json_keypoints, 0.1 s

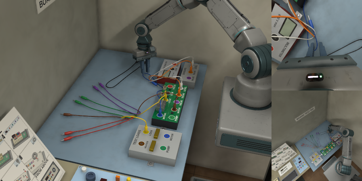R 552 -294 48, -9 9 -99, 72 70 0, 17. Base. Camera 215 1172 1008, 21 -78 -58, -96 -26 1
{"arm": {"points": [562.3, -304.8, 166.5, 538.4, -306.4, 47.5, 564.9, -280.7, 47.5]}, "base": [0.0, 0.0, 0.000]}

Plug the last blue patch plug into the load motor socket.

{"arm": {"points": [561.8, -306.4, 153.2, 537.6, -307.0, 34.3, 564.1, -281.4, 34.5]}}
